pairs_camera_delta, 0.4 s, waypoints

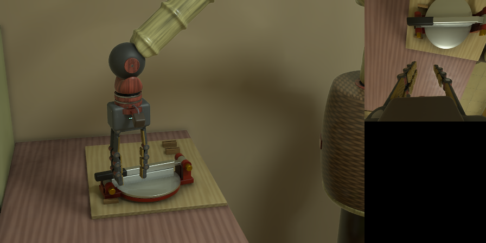R -125 122 1326, -1 93 37, 91 -15 38, 50. Camera 734, 0 -93 -36

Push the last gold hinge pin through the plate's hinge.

done
